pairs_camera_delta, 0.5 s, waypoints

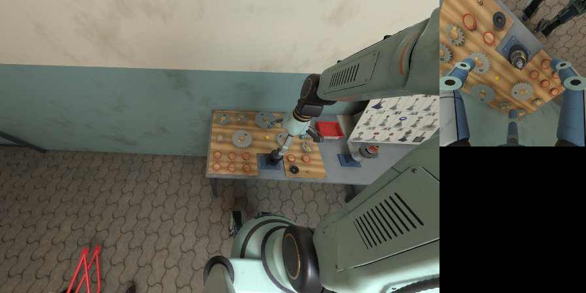R 264 -32 604, 0 46 89, -99 11 -5, 138, tips 0 -77 147, 67 38 147, -67 38 147. Base. Camera 1509, 0 -46 -89

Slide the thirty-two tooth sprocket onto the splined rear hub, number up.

position x=+11 y=-140 z=+110 rotation rx=-0.1 ry=-5.6 rz=-10.7 grip=-1 thumb thumb_x=+0 thumb_y=+0 thumb_z=+0 index index_x=-1 index_y=+0 index_z=+0 middle middle_x=+1 middle_y=+0 middle_z=+0 | base forward=+0 left=+0 turn_left=+0.0
